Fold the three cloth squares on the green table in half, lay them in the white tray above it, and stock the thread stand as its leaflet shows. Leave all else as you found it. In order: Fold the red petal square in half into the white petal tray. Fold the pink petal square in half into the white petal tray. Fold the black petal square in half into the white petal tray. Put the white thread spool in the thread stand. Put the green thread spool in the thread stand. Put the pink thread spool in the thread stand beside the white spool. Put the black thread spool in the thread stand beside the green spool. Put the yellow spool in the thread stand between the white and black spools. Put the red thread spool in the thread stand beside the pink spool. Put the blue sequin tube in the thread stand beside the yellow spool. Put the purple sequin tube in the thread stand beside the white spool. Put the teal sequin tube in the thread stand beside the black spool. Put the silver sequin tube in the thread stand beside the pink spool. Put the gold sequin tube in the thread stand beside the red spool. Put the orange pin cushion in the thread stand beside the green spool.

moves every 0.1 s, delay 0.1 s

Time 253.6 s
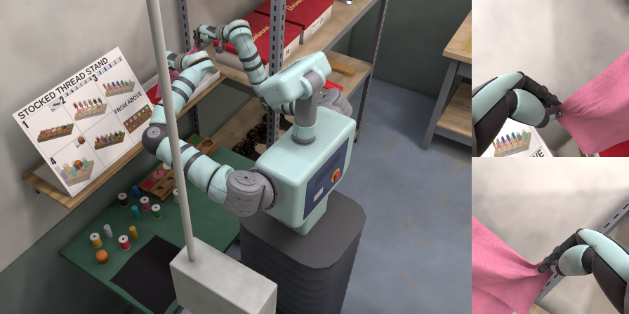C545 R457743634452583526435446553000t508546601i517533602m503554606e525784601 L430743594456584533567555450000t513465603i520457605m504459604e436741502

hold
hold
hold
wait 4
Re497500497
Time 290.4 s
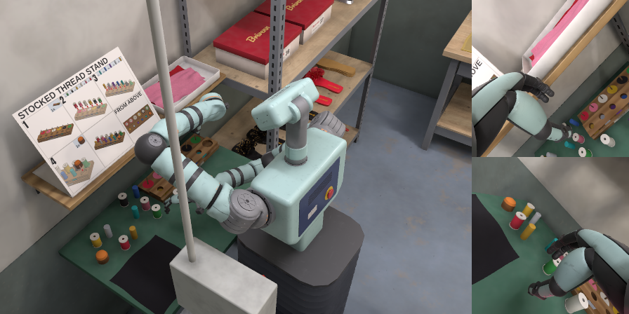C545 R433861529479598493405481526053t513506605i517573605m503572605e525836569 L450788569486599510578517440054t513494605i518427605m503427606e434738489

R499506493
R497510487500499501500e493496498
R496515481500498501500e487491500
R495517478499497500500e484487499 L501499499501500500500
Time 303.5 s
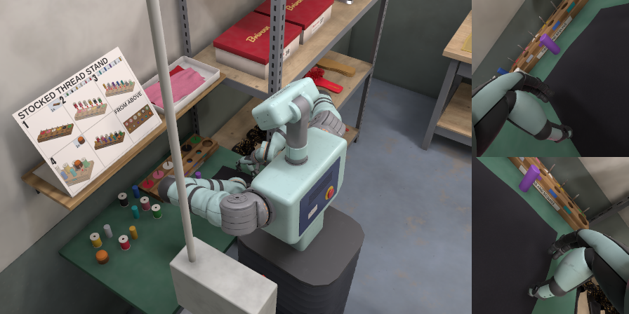C545 R500883601499600500420499561054t512506605i517573605m503572605e574804622 L472883556498600501580502440054t513494605i518427605m503427606e439800505

R501506498 L504508496500501500500e502514493
R500505498500501500500 L502506497
R501504499 L501505498
R501503499500500500500 L500504499
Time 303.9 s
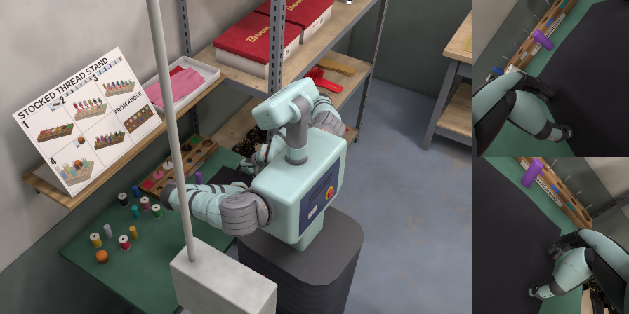C545 R500887600499600499421500562054t512506605i517573605m503572605e574806621 L474887555498600501579502438054t513494605i518427605m503427606e440806503

R500503499 L500504499
R500502499 L500502499
R500502499 L500503498
hold
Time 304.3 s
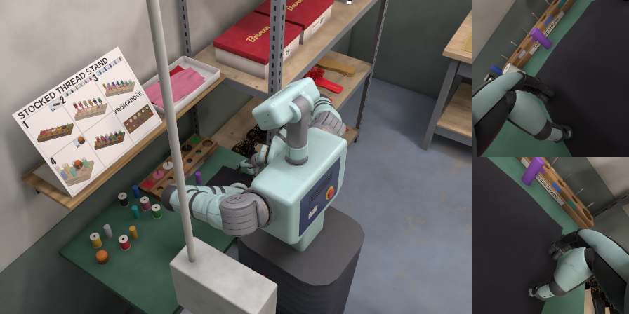C545 R500888600499600499421500562054t512506605i517573605m503572605e574807621 L474888555499600501579502438054t513494604i518427605m503427605e441807503

R500502499m500501501
Rt501501500 Lt500501500
hold
Rt501502500i500496501m500498501 Lt500497500i500504500m500503500
Rt500504500m500497501 Lt500495500m500502500
Ri500496500 Lt501486499i499509500m500504499
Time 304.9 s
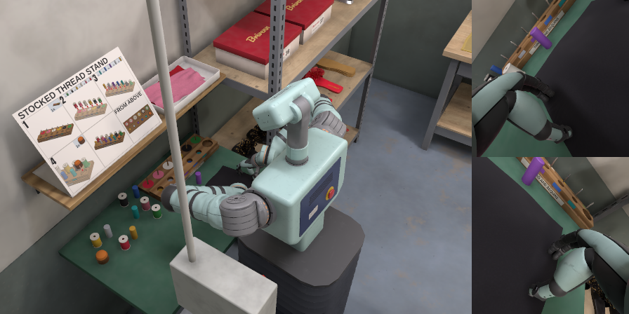C545 R500888600499600499421499562054t512505605i517572605m503572605e574807621 L474888555499600501579502438053t513493604i518428605m503427605e440807503

Ri500498500m500499500 Lt501477497i499512499m500508499
Rt501513499i500493499m500495499 Lt502475496i499513498m500509499
Rt502522497i500488498m501492499 L498502500m500507500
Rt502524497i500487498m501490499 Lt502480496i500507499m500507499
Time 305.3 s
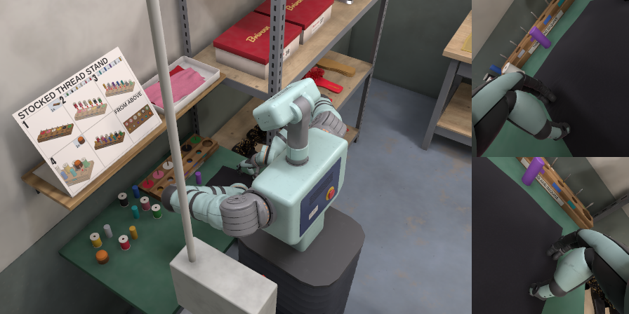C545 R500888600499600499421499562050t512507604i517568605m503572605e574807621 L475888554499600500579501438036t513486604i517440604m503434604e441807503

Rt502523496i500488498m500490499 Lt500492499m500506500
Rt502518496i500491498m500489499 Lt499501502i500501501
R501501498t500506499i500496500m500491500 Lt499505502i500498501
Rt499498501i500500501 Lt499505502m500502501
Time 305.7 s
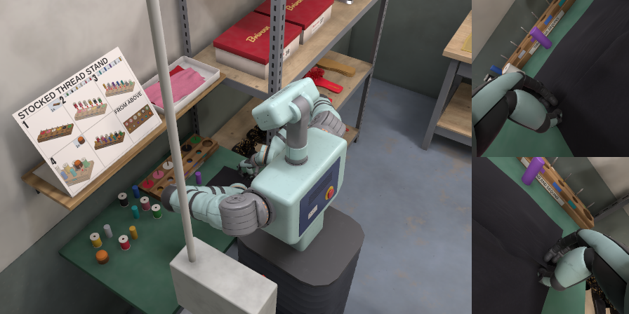C545 R499888601499600499421500562015t514530601i517553603m504564604e573807621 L473888555498600501579502438013t514469601i517447603m503440604e441807503

Rt499494502 Lt499505502
Rt499494502i500502501m500494500 Lt499505502i501498501
Rt500494502i500503501m500496501 Lt499506501i501498501
Rt500493502i500505501m500498501 Lt499509502i500496501m500501501
